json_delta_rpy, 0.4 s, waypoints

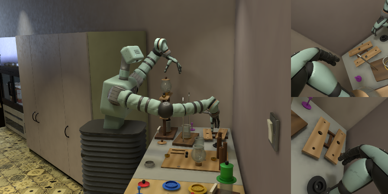R 656 -64 119, -1 0 -100, 33 94 0, 72, tips 13 -3 105, 18 82 105, 3 82 105. L 378 118 452, -11 -2 -99, -96 -24 11, 81, tips 13 10 103, 18 -89 104, 3 -90 105. Base. Camera 602 -1947 697, -19 96 -20, 98 19 -3

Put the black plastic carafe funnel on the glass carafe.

{"right": {"position": {"x": 18.8, "y": -0.1, "z": -65.5}, "rotation": {"roll": 0.1, "pitch": -0.4, "yaw": -25.3}, "grip": 0.90, "thumb": {"thumb_x": 0.0, "thumb_y": -0.8, "thumb_z": -0.1}, "index": {"index_x": 0.0, "index_y": 0.3, "index_z": 0.0}, "middle": {"middle_x": 0.0, "middle_y": 0.2, "middle_z": 0.0}}, "left": {"position": {"x": 0.1, "y": 0.1, "z": 0.0}, "rotation": {"roll": 0.0, "pitch": 0.1, "yaw": 0.0}}}
